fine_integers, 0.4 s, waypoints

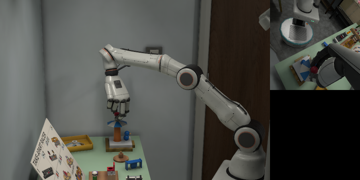R 698 -2 932, 27 -20 -94, -78 52 -34, 20, tips 21 46 176, 34 87 177, 8 88 178, -14 61 79, -31 59 72. Camera -198 1708 1581, 41 -87 -26, -90 -43 1
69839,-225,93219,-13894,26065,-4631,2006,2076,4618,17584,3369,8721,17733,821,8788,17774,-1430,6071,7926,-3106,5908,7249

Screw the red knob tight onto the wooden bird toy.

69865,0,93321,-13391,26301,-4504,507,2218,6180,17117,3219,7924,17476,796,7728,17311,-1487,6066,7942,-3040,5901,7257
